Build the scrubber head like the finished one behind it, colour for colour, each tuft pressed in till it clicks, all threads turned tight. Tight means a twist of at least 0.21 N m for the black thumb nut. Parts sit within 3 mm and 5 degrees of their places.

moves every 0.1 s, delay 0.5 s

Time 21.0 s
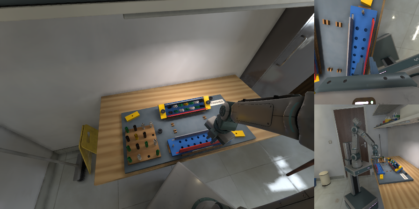C550 R574642311500600500563500423016e559522248 E540550

R533503512500448500500
R533504511500447500500
R533505511500447500500
R532505511500448500500
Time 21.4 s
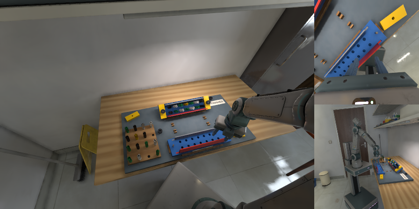C550 R587643315500600500597500477048e565523254 E540550

R532506511500450500500
R532507511500452500500
R531508510500454499500
R528509510500458500500
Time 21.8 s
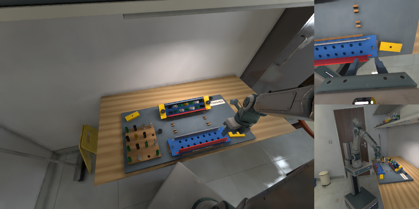C550 R599644319500600500592500539048e573526259 E540550

R524510508501462500500
R518510506501467500500
R512510504500473500500
R506508503500484500500
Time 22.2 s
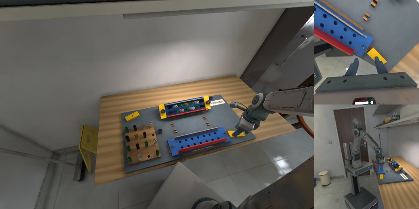C550 R613647324500600499542500591048e583530263 E540550

R503506502
R501502500
hold
hold
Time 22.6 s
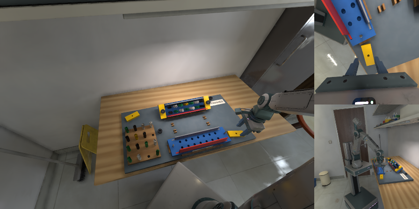C550 R619651326500600499500501600048e592534265 E540550

R500501500
R500508501
R500515502
R500522502
R499524501
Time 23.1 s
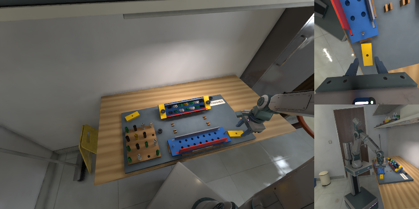C550 R620652327500600500498500600048e593535266 E540550

R499520500
R500514499
R500507499
hold
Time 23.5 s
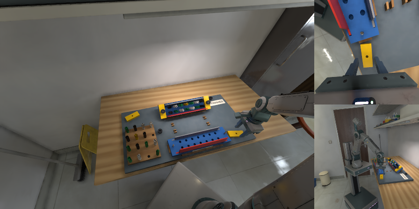C550 R620659327500600500498500600048e595537268 E540550

hold
hold
R500500501500500500460
R500500500500500500460
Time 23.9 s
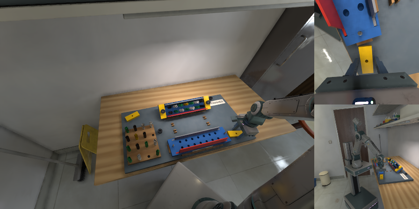C550 R620664327500600500498500600048e598540271 E540550

R500500500500500500460
hold
R500500500500500500460
R500500500500500500490
R500499500500500500490
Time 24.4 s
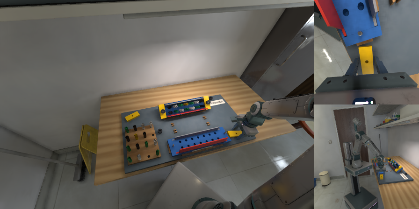C550 R620664327500600500498500600048e598540271 E540550

R500497500500500500490
R500493500
R500488500
R500484500
R500480500
R498478499500505500500
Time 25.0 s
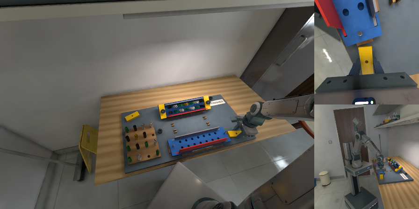C550 R620663327500600500498500600035e598540271 E540550

R494478499500514500500
R490480499500523500500
R486483499500529500500
R482486498500534500500
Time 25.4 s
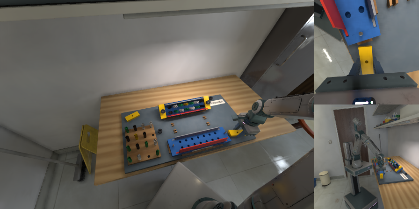C550 R620659327500600500498500600035e595537268 E540550

R479489498500537500500
R478492498500539500500
R479494497499540500500
R480495498500539500500
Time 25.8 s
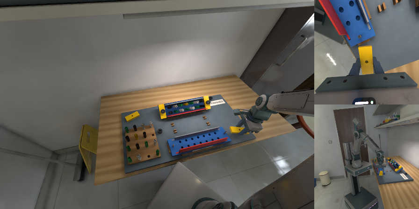C550 R617650327500600500520500598035e589533265 E540550

R483497498500536500500
R486497498500532500500
R489498498500528500500
R492498499500520500500
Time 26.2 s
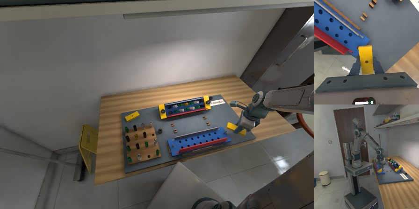C550 R609646326500600500566500575035e580530264 E540550

R495498500500510500500
R497500500
R499502500
R500503500500500500500
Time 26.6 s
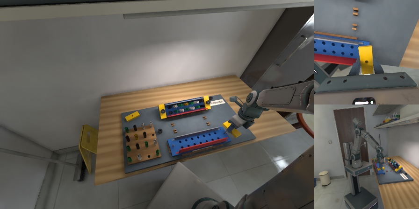C550 R602645325500600500593500536035e575528264 E540550

hold
R500501499
hold
hold
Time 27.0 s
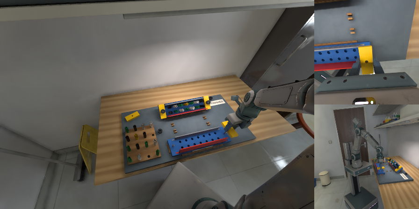C550 R600645325500600500597500523035e574528264 E540550

hold
R500502501
R500504502
R500508501
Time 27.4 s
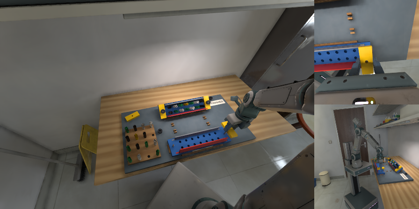C550 R600645325500600500597500523035e574528264 E540550

R500510500
R500513499
R500514500
R500514500
R500513500
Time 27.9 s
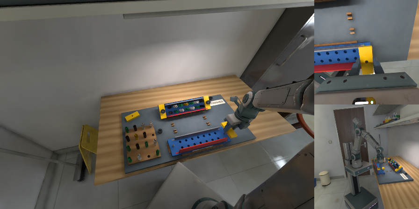C550 R600648325500600500597500523035e575528265 E540550

R500512500
R500510500
R500507500
hold
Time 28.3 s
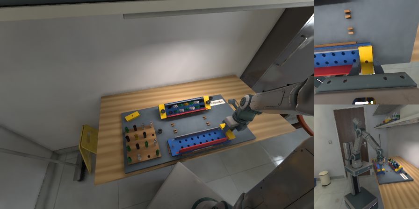C550 R600652325500600500597500523035e577530268 E540550

hold
R500502501
R500497501
R500496501
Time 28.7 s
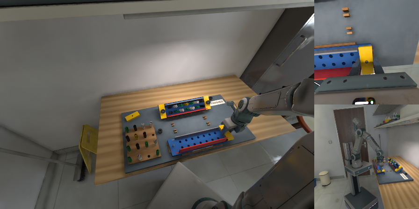C550 R600655326500600500597500523035e578531270 E540550

hold
R500501500
R500504500
R500506500
R500507500
hold
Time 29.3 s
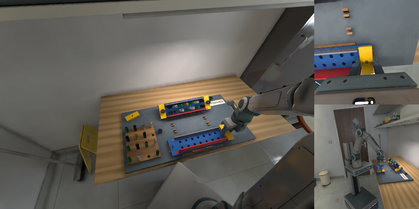C550 R600654325500600500597500523035e577531269 E540550

hold
hold
R500503500
R500506500
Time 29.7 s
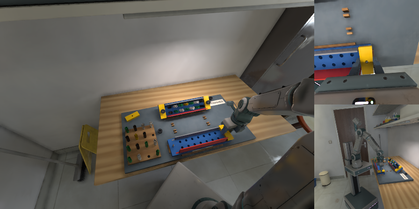C550 R600656326500600500597500523035e578532271 E540550

hold
R500502500500500500510
R500500500500500500507
R500499500
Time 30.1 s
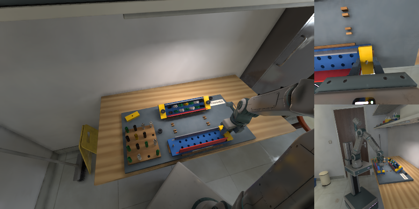C550 R600657326500600500597500523035e579532271 E540550

R500491500
R499481500500501500500
R494473501500504500500
R485471503500507500500
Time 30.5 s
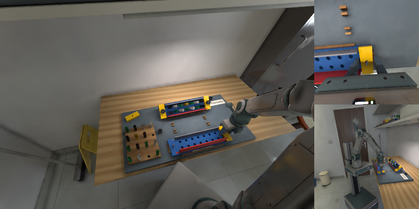C550 R600658325500600500597500523042e579532272 E540550

R470475508500509500500
R456481511500510500500
R447488513500511500500
R444492514500512500500
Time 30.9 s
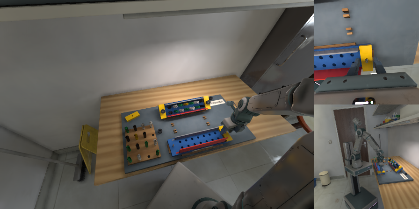C550 R599652326500600500598500521042e576530268 E540550

R444495514500514500500
R444497514500514500500
R443499514500515501500
R443500514500516501506
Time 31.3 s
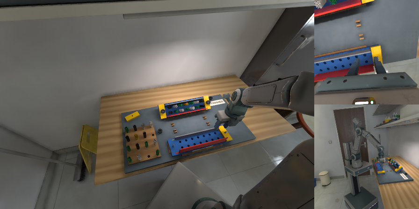C550 R581643330500600500600500506042e568527265 E540550

R444500515500517500500
R444501514500516500500
R443502514501516500500
R443502514501517501500
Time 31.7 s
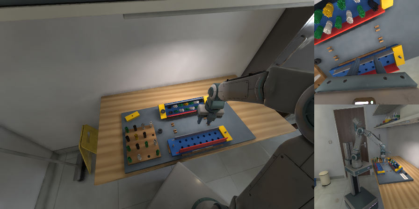C550 R561642335500600500599500489042e561527267 E540550

R444503514500517501500
R444503514500517500500
R444503514500517500500
R443503514501516500500
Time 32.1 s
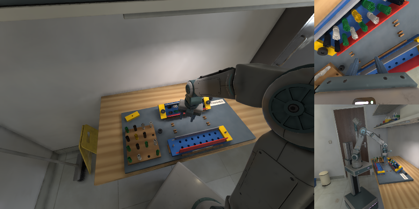C550 R539643341501600500594499467048e553529273 E540550

R444504514501515501500
R444505514500515500500
R444505514500514500500
R443505514500513500500
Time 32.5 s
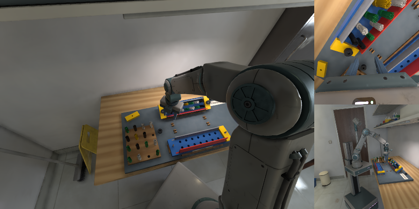C550 R513644347500600499582499443048e544534280 E540550

R444506514501512501500
R445507514501511501500
R450510513501510500500
R457511511500508500500
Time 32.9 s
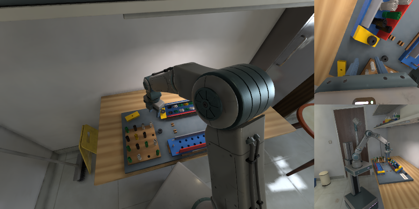C550 R493646352501600499571499429048e531541287 E540550

R471511507500505500500
R484509504
R494505501
hold
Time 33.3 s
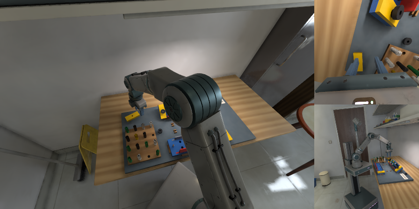C550 R472649357500600500559500419048e518551293 E540550

hold
hold
hold
R500507497
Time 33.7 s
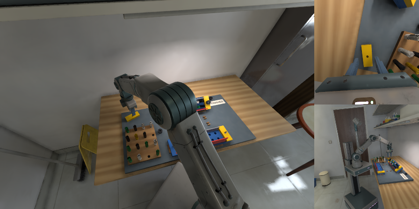C550 R463652359500600499555499416048e512558296 E540550

R500515495500501500500
R500522495
R500524498
R500521499
R500514500
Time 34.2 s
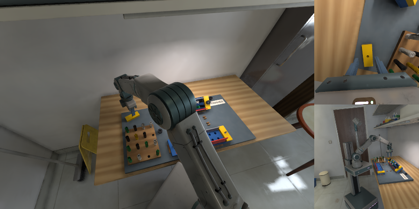C550 R463653359500600500555500416048e512558296 E540550

R500506500
R500502500
hold
hold
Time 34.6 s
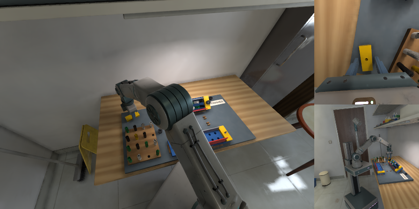C550 R463662358500600499554499416048e511561297 E540550

R500500500500500500460
R500500500500500500460
R500500500500500500460
R501500499501500500490
R501495499501500500490
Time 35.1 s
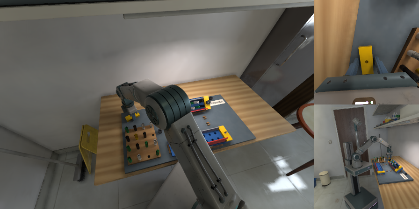C550 R463664358500600500554499416048e510562298 E540550

R501487499500500500490
R504475497500497500500
R510464492500492500500
R519460484500486500500
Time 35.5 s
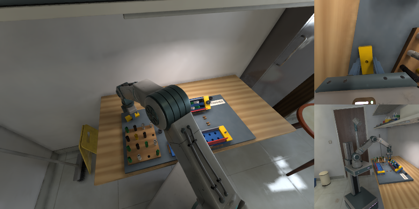C550 R463664358500600500554500416035e510562297 E540550

R529464477499482500500
R537474471499479500500
R540481467499476500500
R542487465499475500500
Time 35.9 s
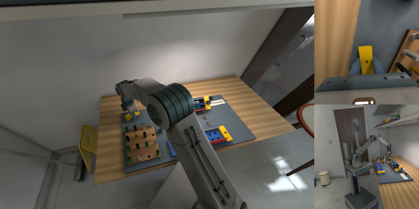C550 R465653356500600501560500420035e513556294 E540550

R543492465499474500500
R544496464500473500500
R544498464500472500500
R544500464499473499500
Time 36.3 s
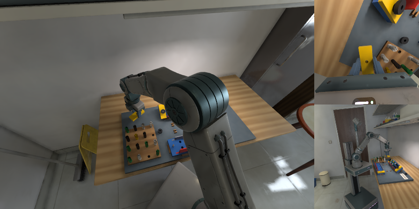C550 R478644346500600500579500438035e525542285 E540550

R544501465499474499500
R543502465499476500500
R543502464500477500500
R540503466500480500500
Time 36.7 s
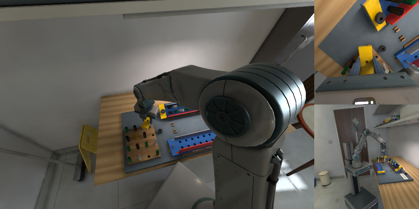C550 R495641332499600501596501471035e538531274 E540550

R536504470500482499500
R528505478499488500500
R518505486499494500500
R509505493
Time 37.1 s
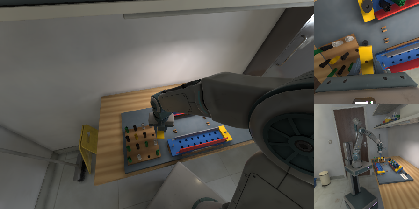C550 R512642318500600500600500505035e547525261 E540550

R503505497
R501504499
R500502500
hold
